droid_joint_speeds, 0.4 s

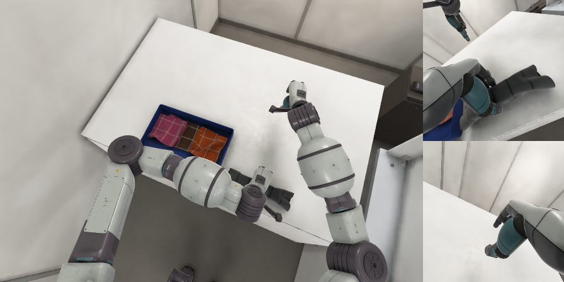R joints 102 23 -67 72 40 -54 50, 1012 -7 963, 24 20 -95, 96 7 26, 37, tips 21 18 153, 22 98 155, 8 54 93. L joints 100 28 -85 119 36 -96 90, 646 -50 871, 0 0 -100, -100 -6 0, 42, tips 21 -19 154, 31 -81 155, 6 -82 156. Torso joints 407. Base. Camera 419 6 1847, 30 20 -93, 45 -89 -4

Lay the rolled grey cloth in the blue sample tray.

[-0.01, 0.00, 0.00, 0.00, 0.00, 0.01, 0.00, 0.69, 0.000, 0.000, 0.000, 0.000, 0.000, 0.000, 0.000, 0.000, 0.000, 0.06, 0.00, 0.04, 0.02, 0.08, -0.04, -0.01, 0.77, 0.000, 0.000, 0.000, 0.000, 0.000, 0.000, 0.000, 0.000, 0.000, 0.003, 0.000, 0.000, 0.000]
